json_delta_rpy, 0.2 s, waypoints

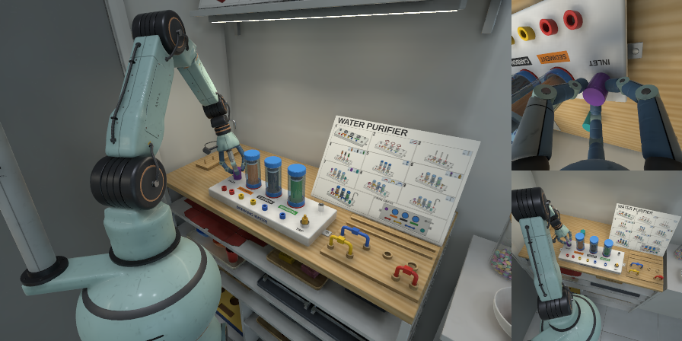R 367 -247 71, -24 -22 -95, 97 -2 -24, 28, tips 0 -22 146, 18 11 145, -20 10 146. Base. Camera -599 -226 591, 87 -9 -48, -13 -99 -5

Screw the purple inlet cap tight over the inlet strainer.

{"arm": {"position": {"x": -0.1, "y": -0.1, "z": -0.2}, "rotation": {"roll": -5.0, "pitch": -7.2, "yaw": -25.7}, "grip": 0.09, "thumb": {"thumb_x": 0.0, "thumb_y": 8.5, "thumb_z": -3.7}, "index": {"index_x": -5.9, "index_y": -3.5, "index_z": -1.9}, "middle": {"middle_x": 7.7, "middle_y": -5.6, "middle_z": -4.0}}, "base": {"forward": 0.2, "left": 0.0, "turn_left": 0.0}}
